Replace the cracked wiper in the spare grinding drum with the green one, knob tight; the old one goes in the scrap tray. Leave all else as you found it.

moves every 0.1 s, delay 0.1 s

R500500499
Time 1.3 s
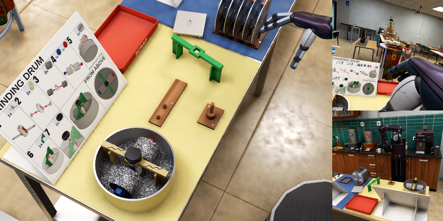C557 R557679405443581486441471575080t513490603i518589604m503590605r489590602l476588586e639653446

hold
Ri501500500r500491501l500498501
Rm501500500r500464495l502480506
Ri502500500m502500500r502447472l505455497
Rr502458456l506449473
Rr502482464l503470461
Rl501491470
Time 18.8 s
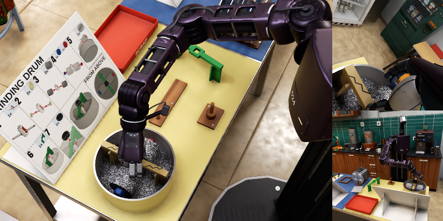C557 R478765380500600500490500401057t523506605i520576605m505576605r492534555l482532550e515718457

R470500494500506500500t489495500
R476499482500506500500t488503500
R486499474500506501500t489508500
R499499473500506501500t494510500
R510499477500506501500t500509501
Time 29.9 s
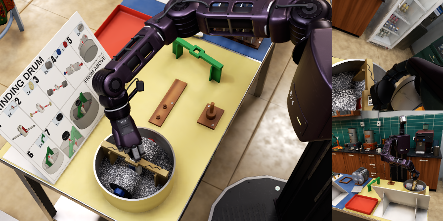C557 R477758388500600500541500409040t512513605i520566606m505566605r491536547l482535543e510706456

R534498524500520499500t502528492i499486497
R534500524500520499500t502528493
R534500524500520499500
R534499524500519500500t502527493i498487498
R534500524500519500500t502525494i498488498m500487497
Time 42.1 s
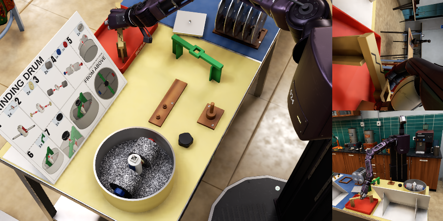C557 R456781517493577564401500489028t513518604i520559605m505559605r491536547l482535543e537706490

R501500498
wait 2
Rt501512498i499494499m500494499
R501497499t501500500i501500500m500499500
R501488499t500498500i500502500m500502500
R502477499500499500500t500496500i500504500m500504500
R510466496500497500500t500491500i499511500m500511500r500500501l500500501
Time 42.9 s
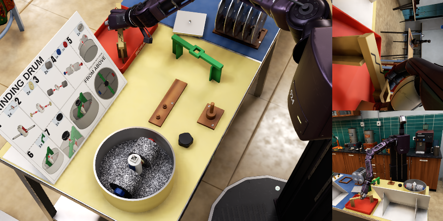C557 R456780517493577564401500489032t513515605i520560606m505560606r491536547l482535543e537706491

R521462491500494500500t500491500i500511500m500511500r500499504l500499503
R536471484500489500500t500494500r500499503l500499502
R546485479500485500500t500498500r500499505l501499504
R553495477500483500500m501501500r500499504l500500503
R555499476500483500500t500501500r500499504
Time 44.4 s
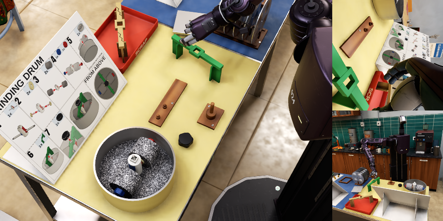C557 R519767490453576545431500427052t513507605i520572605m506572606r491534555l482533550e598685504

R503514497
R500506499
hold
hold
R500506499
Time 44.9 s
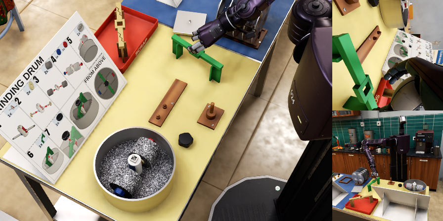C557 R522772488451577542435500424052t513507605i520572605m506572606r491534555l482533550e602690503

R500513498
R501518499e496514500
R501519499501501500500e480501506
R501517499e469492509
R499513497500500500500e467492508
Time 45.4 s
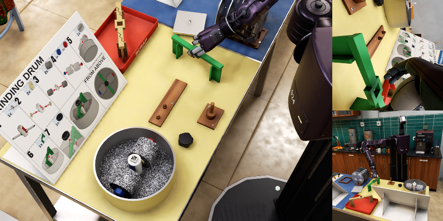C557 R523778489452576543434500425052t513507605i520572605m506572606r491534555l482533550e599693503

Re480495504
R499502498
hold
R500500499
hold
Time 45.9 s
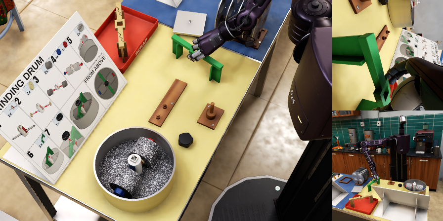C557 R523781488451576542434500425052t513507605i520572605m506572606r491534555l482533550e590691505

hold
Rt500504500i500496500m500495500
R500500498e495498501
Rt500504500i500495500m500495500
Rt500504500i500495500m500495500
R499500499t500504500i500495500m500494500
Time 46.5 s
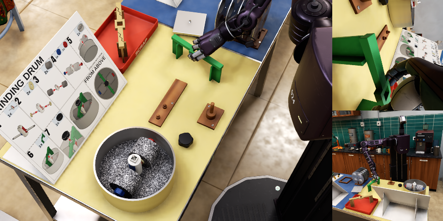C557 R523782488452576542434500425044t513510605i520568606m506567606r491534555l482533550e589690506

Rt500504500i500495500m500494500
R499499499t500504500i500494500m500494500
R499497499t500505500i500494500m500494500e499496501
R499495499t500501500i500494500m500499500e499497500
R500494498t500504499i500498499m500497499e501496500
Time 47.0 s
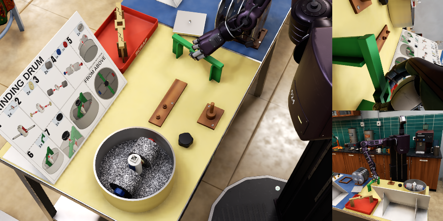C557 R523781488451576543434500425032t513515605i520560606m506559606r491534555l482533550e589690506

R500492499t501514497i499495498m499493497r500500499l501500499e503495500
R500492499500499500500t502523494i499491497m499490496r500500497l501500498e503494500
R500494499t502524493i499489497m499489495
Rt501523494i499488497m500488496l501500498
Rr500500498l501500498
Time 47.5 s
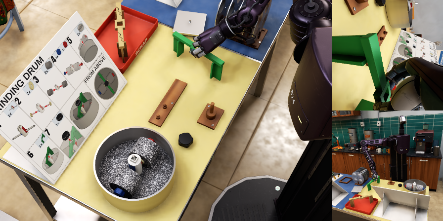C557 R523778488451577542435500424029t513517604i520559605m505558605r492534553l482533548e590687505

Rm500489496r500500498
R499499498i498489497r500500498l500500498
hold
Rr500500498l500500498
R499494499
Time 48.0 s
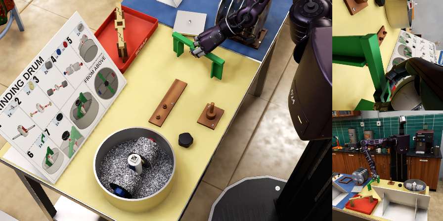C557 R523778488451577542435500424028t513517604i520558605m506558605r492534550l482533545e590687505

R500484499
R498471497r500501498l500501499
R494458493e512472496
R484456486e497469498
R472463477501498500500e480476501
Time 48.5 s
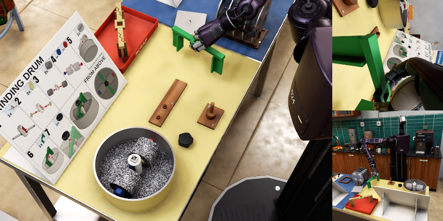C557 R522768488451577542435500424028t513517604i520558605m506558605r492534548l482534543e595681504

R462474469501497501500e465490503
R457484464501496501500e460502505
R456489461
R458490458500497500500
R462490457500497500500
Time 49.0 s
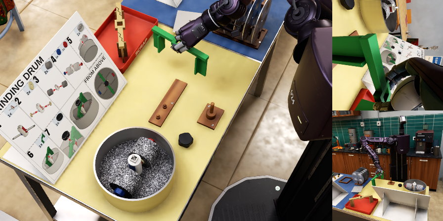C557 R505756473449576541438501421028t513517604i520558605m506558605r492534548l482534543e579677505

R464490455501496501500
R466491454501496501500
R468491451501496501500
R471491449500497500500
R475490448501497500500
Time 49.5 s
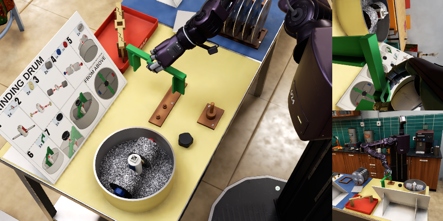C557 R488752451447576538443501418028t513517604i520558605m506558605r492534548l482534543e562695504

R479490447501497501500e456533476
R484491445501497501500
R488492444500497501500e456523468
R492492442500497500500e457521464
R494492442500497501500e459518460
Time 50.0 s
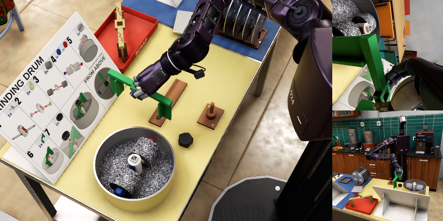C557 R479748425445575536447502415028t513517604i520558605m506558605r492534548l482534543e540712490

R496492442501497501500
R497493443501497501500
R497493443500497500500e464501454
R498502449500497500500e466486460
R498515459e474486467
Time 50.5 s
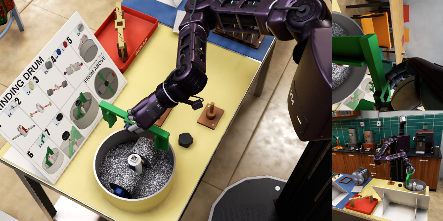C557 R476745397443574534451502413028t513517604i520558605m506558605r492534548l482534543e521719468

R499525474e489500479
R500526487500499500500e499509490
R502518496
R502509500
hold
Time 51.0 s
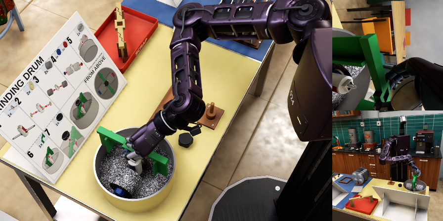C557 R475754385442574534453503412028t513517604i520558605m506558605r492534548l482534543e515718458

hold
hold
R501506499
R500513499499500500500
R500522498
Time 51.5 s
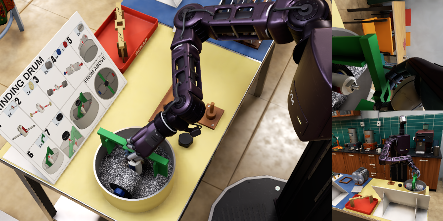C557 R475756385442574533453503412028t513517604i520558605m506558605r492534548l482534543e516719458

R501526498
R501526499
R500523499
R500516498
R500510498
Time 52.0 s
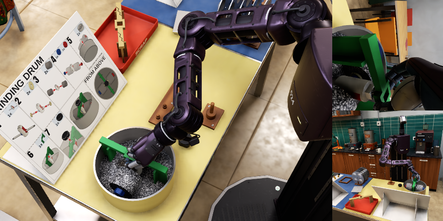C557 R475768385442575533453502412028t513517604i520558605m506558605r492534548l482534543e519725458

R500505499
R501503499
R502501499
R503500499
R504500500
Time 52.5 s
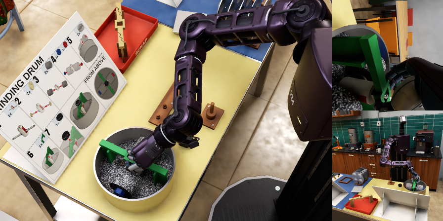C557 R475770385442575533453502412028t512517604i520558605m506558605r492534548l482534543e520726457

R504500500
R504500500
R503500499
R502501499
R501501499
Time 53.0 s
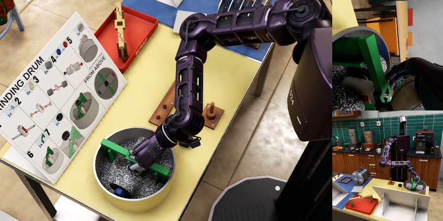C557 R476771385442575533453502412028t512517604i520558605m506558605r492534548l482534543e520727458

R501501499
hold
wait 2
Rt503524493m499489496r500501499l500501500
hold
hold
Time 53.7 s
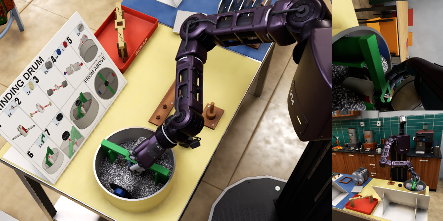C557 R476771385442575533453502412028t512517604i520558605m505558605r492535547l482534543e520727458

hold
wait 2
R502501499
R501503499
R501504499
R501503499
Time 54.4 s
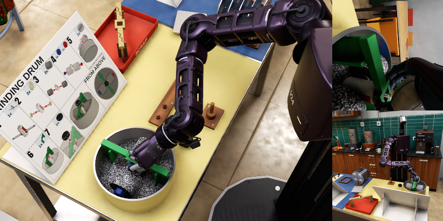C557 R476772385442575533453502412028t513517604i520558605m505558605r492535547l482535543e520727458

R501502499
R501502499
hold
hold
R501500499t502518496i499492498m500492497r500501500
R501497499t501506499i500497499m500497499r500501500
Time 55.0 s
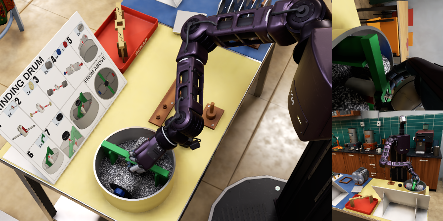C557 R476773385442575533453502412028t512517604i520558605m505558605r492535547l482535543e521728457

R501488499t500499500i500501500m500501500r500499500
R502477500500500499500t500497500i500503500m500503500r500499500e493486504
R507464504499499496500t500495500i500505500m500505500e492478512
R514458511497498493500t500485499i500516500m500517499r500500503l500500501e496474521
R522464519494497488500t500485500i500517500m500517500r500499503l500498505e504474531
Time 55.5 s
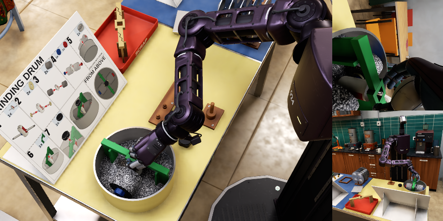C557 R477765386443576532454503411035t512513605i520562605m505562605r492535547l482535543e519723459

R529476525493496484500t500490500r500499506
R533489528492496482500t500497500l500500502
R534498528492496482500l501500501
R534508528491496482500r500500502l501500502
R533516528491495481500l500500501
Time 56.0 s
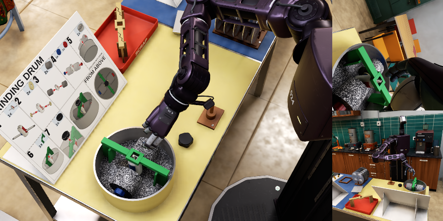C557 R490756398462591519460503408066t512500604i520579605m505578605r492534554l482533547e525713477

R533522528491495481500l500500502
R532526527492496482500
R529532525492496483500
R525537521493497486500
R516541514496498490500
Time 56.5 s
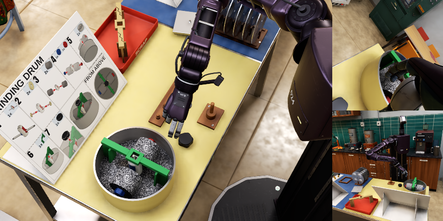C557 R507767411490599504468501405066t512500604i520579605m505578605r492534555l482533550e540708492

R509541508498499494500r500500501
R504535502
R502526500
R501515499
hold
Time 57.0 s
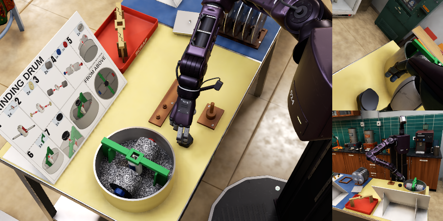C557 R511785415500600500470500405066t512500604i520579605m505578605r492534556l482533550e543713492

hold
hold
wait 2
R499500499
hold
hold
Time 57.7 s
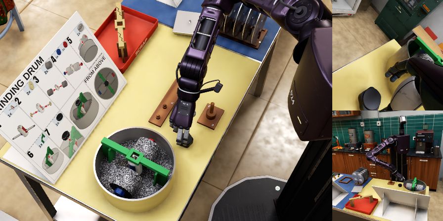C557 R511786415500600500470500405066t512500604i520579605m505578605r492534556l482533550e543714491

hold
R501507499t500503500i500498500m500499500
R501515499t500511501i500494501m500495500r500500498l500500499
R501521499t500504501i500497501m500498500r499500500e496506495
R500523499t501511500i499494500m500494499r499500499l500500499e496507494
R500521500t500501500i500499500m500498500r500500501l500500501
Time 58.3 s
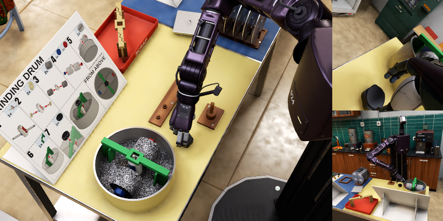C557 R511791415500600500470500405055t513507605i520575606m505575605r492534555l482533550e542716490

R501517499t500509499i500496500m500494500r500500499l500500499
R501509499t500494499i500502499m500502500r500500501l500500501
hold
Rt500492500i500503500
hold
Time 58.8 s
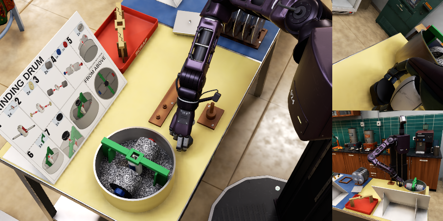C557 R511798415500600500470500405053t513508604i520573605m505573605r492534555l482533550e541719488

hold
R500501499t500512500i500488500m500488500
Rt500512500i500489500
Rt500505500i500494500m500497500
Rt501510498i500497499m500496499r500500499l501500499
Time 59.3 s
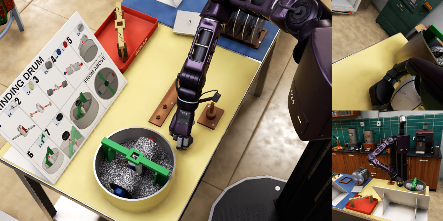C557 R511798415500600500470500405043t513511605i520566606m505566605r491534556l482533551e541719488

Rt502527494i499489498m500488497r500500497l501500498
Rt504539486i498481496m500481494
R501498499m499480493r500500497l500500498
R501497499t503539485i498478494m499477492l500500498
R500494499t502536487i498479495m500478493r500500498
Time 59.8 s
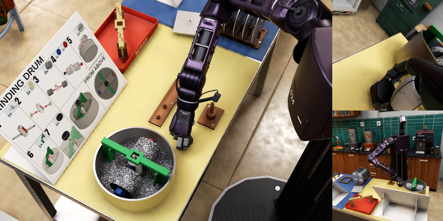C557 R511798415500600500470500405039t514514604i520566605m504566605r492534552l482533548e541719488

R500492499t502532489i498481496m500481494r500500498l501501498
Rt501527493i499486498m500485496r500500498
Rt500521495i499489498m500488497r500500498l500500498
Rt499516497i499492499m501490498r500500498l500500498
Rt499513498i499493500m500492499r500501498
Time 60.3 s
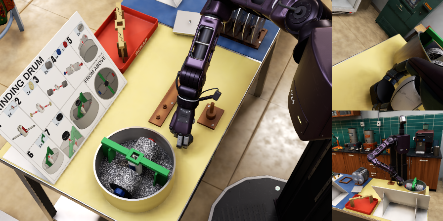C557 R511796415500600500470500405040t513513605i520566605m505566605r492534550l482534545e541718488

Rt500513498i499494499l500501498
R500494500t501519497i499491499m500490498
R500484500t502524495i499489498m500487496r500501499
R500471499t502529493i499487498m500485496
R501459498m500485495r500501499
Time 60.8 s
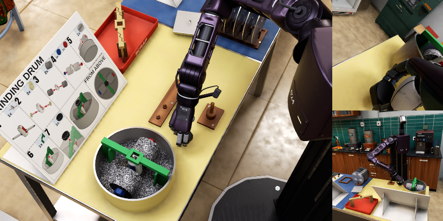C557 R511792415500600500470500405040t512512605i520565605m505565605r492535548l482535543e542716489

R501450499
R501446499t502527493m500486496
R499445497500498500500
R495446494500496500500t502525494i498489498m500487496
R487455489500492500500t502524495m499488497
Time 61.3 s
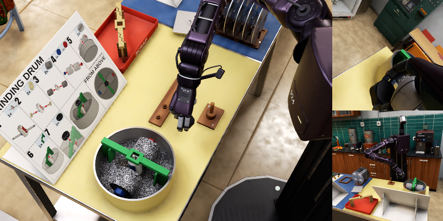C557 R511767415499600500471500404040t512512605i520565605m506565605r492536547l482535543e544706494

R478470483500486499500t502523495i498490498
R471484477500482499500t502522495m500489497
R469494475500480500500t501521496i499491499
R469499475500481500500
R470500476500481500500t501522495i499490498m500488497e467505468
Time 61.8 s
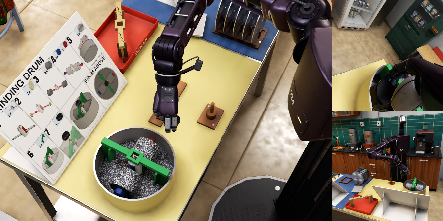C557 R499756406500600500497500400040t513512605i520566605m505565605r492536547l482535543e532704487

R470499476500481501500e467504464
R470499475500480501500e469503462
R470499475500481501500t501525494i499489498m500487496
R470500476500481500500t501526493i499488498
R472502477500482501500t501527493m500486496
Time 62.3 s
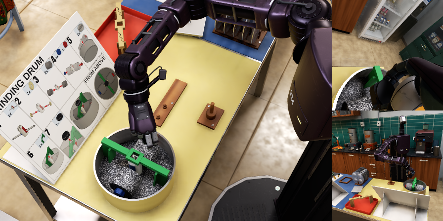C557 R484756394500600500529500404040t513512605i520565605m505565605r492536547l482535543e516706469

R476507479500484501500t501526494
R483512485501488501500e486499466
R492516492t501525494i499489498m500487496e492498480
R497514497500498501500t501523495m500488497
Ri499490499
